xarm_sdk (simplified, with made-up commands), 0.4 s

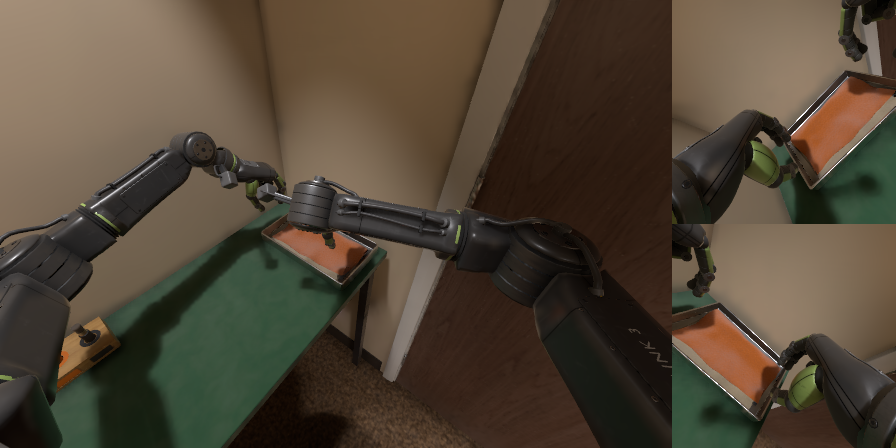R 528 90 143, 13 0 -99, 96 -26 13, 35, tips 15 22 124, 24 72 125, 6 72 125, -10 40 66, -22 39 59. L 620 281 139, 11 -5 -99, -74 66 -11, 34, tips 15 -22 124, 24 -72 126, 6 -72 125, -10 -40 66, -21 -39 59. Base. Head 10 42. Camera 106 18 565, 73 13 -67, 18 -98 0
right.set_servo_cartesian([528.0, 89.8, 142.9, 172.8, -2.1, 74.9])
right.set_gripper_position(312)
right.move_thumb(15.0, 21.9, 124.3)
right.move_index(23.8, 72.1, 125.4)
right.move_middle(6.5, 72.2, 125.2)
right.move_ring(-10.0, 40.2, 66.1)
right.move_little(-21.6, 39.4, 59.2)
left.set_servo_cartesian([619.9, 281.0, 139.3, -173.5, 1.8, -131.3])
left.set_gripper_position(305)
left.move_thumb(15.2, -22.3, 124.4)
left.move_index(23.6, -71.9, 126.0)
left.move_middle(6.3, -71.6, 125.5)
left.move_ring(-10.0, -40.3, 66.0)
left.move_little(-21.2, -39.0, 59.3)
base.move(0.0, 0.0, 0.0)
head.move(10.1, 42.1)

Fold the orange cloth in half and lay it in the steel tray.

right.set_servo_cartesian([516.5, 75.7, 160.3, 172.5, -2.2, 75.8])
right.set_gripper_position(850)
right.move_thumb(15.1, -12.7, 122.9)
right.move_index(23.9, 104.3, 125.1)
right.move_middle(6.5, 106.2, 125.2)
right.move_ring(-10.0, 39.7, 65.7)
right.move_little(-21.0, 39.7, 58.4)
left.set_servo_cartesian([600.3, 269.2, 160.8, -173.4, 1.7, -129.5])
left.set_gripper_position(850)
left.move_thumb(15.1, 12.6, 123.0)
left.move_index(23.6, -105.9, 124.0)
left.move_middle(6.3, -106.6, 125.5)
left.move_ring(-10.1, -40.5, 65.1)
left.move_little(-21.0, -38.9, 59.4)
base.move(0.2, -0.1, 0.0)
head.move(10.2, 42.1)
